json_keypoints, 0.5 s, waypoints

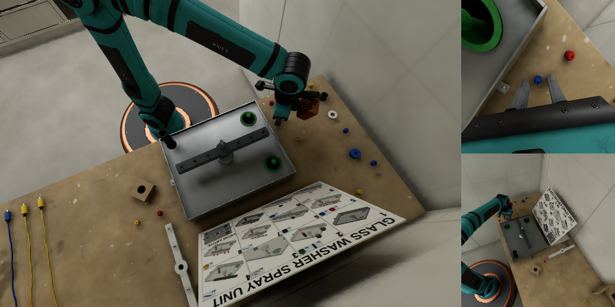R 382 467 20, 0 0 -100, -86 51 0, 35. Camera 725 220 712, -36 6 -93, 29 95 -6
{"arm": {"points": [382.4, 467.4, 140.3, 406.3, 452.7, 20.4, 358.6, 481.1, 20.3]}}

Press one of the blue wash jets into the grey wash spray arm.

{"arm": {"points": [383.2, 467.6, 135.8, 393.9, 460.6, 15.9, 372.4, 473.4, 15.8]}}
